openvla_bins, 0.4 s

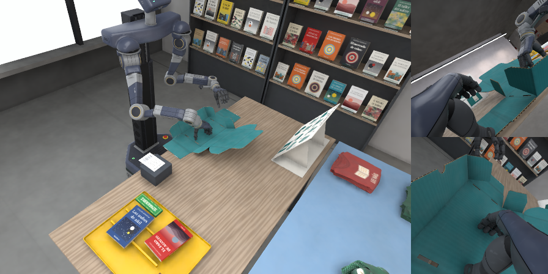R -27 -13 1633, -6 75 66, 68 -46 57, 72, tips 15 4 124, 21 91 125, 4 90 125, -12 91 122, -27 93 108. L 104 -224 1824, 21 97 -16, -24 21 95, 73, tips 15 -3 124, 21 -90 125, 4 -91 125, -12 -92 122, -28 -93 108. Base. Camera 1088, 7 -75 -66

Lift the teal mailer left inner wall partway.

128 128 128 128 128 128 153 128 128 128 128 128 128 127 129 128 128 128 128 128 128 128 148 144 138 125 129 127 194 128 128 128 128 128 128 128 128 128 128 128 128 128 128 128 128 128 128
